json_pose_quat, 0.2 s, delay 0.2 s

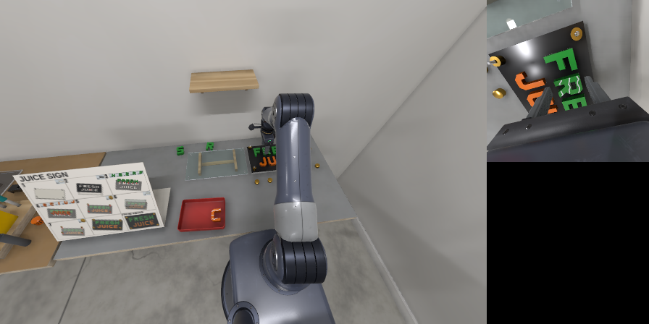R 633 -70 63, 0 0 -100, 100 0 0, 66. Base. Head -8 52. Camera 16 143 749, 61 -9 -79, -14 -99 0
{"arm": {"position": [0.633, -0.070, 0.063], "rotation": [0.001, 0.709, 0.705, -0.001], "gripper": 0.066}, "base": [0.000, 0.000, 0.000], "head": [-0.139, 0.909]}

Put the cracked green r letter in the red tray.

{"arm": {"position": [0.632, -0.069, 0.042], "rotation": [0.004, 0.712, 0.702, 0.001]}, "head": [-0.138, 0.909]}
